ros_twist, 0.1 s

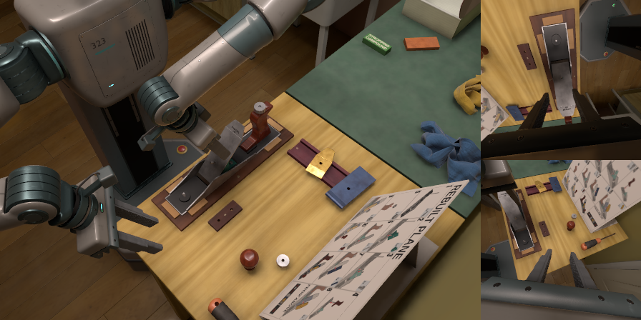R 531 -247 194, 25 44 -86, 87 -50 0, 46. L 430 5 142, 1 40 -92, -100 2 -1, 60. Base. Camera 906 -346 959, -41 37 -83, 70 71 -3

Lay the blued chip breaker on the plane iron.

right_twist: {linear: {x: 0.001, y: 0.006, z: 0.001}, angular: {x: 0.00, y: 0.00, z: 0.00}}
right_gripper: {position: 0.046}
left_twist: {linear: {x: 0.126, y: 0.133, z: 0.131}, angular: {x: -0.35, y: 0.03, z: -0.05}}
left_gripper: {position: 0.060}
cmd_vel: {linear: {x: 0.000, y: 0.000}, angular: {z: 0.00}}
